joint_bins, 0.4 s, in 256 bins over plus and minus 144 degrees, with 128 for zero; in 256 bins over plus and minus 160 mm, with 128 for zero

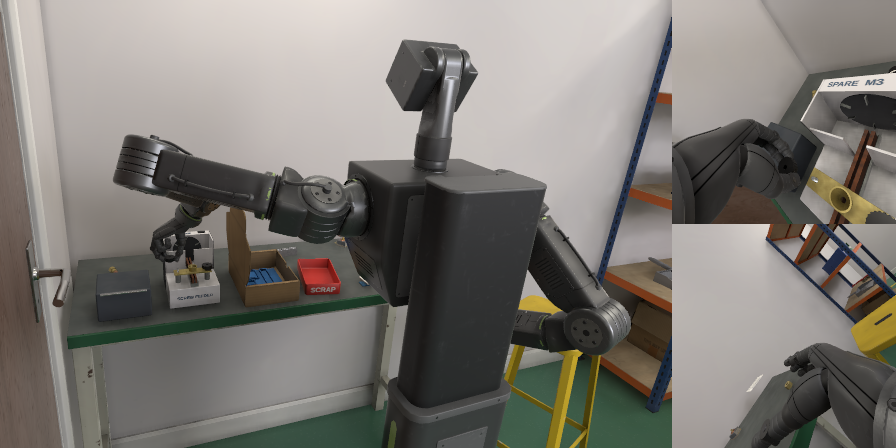R joints -57 15 -7 128 63 43 35, 289 -262 89, 96 28 6, 28 -96 4, 81, tips 13 -10 103, 18 89 104, 3 90 105, -11 90 102, -24 88 86. L joints 122 67 -143 112 57 -76 114, 478 425 129, -1 -1 -100, -45 -89 1, 17, tips 13 -25 104, 20 -53 104, 6 -55 105, -8 -36 47, -18 -35 43. Torso joints 717. Base. Camera -693 540 653, 85 -41 -34, -40 -91 8

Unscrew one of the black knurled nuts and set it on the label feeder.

128 128 128 128 128 128 128 255 128 128 128 128 128 128 128 128 128 128 128 128 128 128 128 125 146 138 121 128 143 87 4 128 125 127 128 129 128 127 130 127 128 128 128 128 128 128 128 128 128 128
